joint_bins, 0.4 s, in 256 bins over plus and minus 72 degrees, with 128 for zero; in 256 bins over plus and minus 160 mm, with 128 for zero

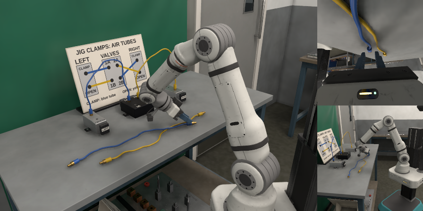R joints 46 20 115 -42 77 -40, 220 -381 33, -71 -21 -67, 27 -96 0, 28. Torso joints 344. Base. Camera 348 659 598, -1 -90 -43, -100 2 -3

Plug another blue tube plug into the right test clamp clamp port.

129 131 129 127 125 131 66 128 128 128 128
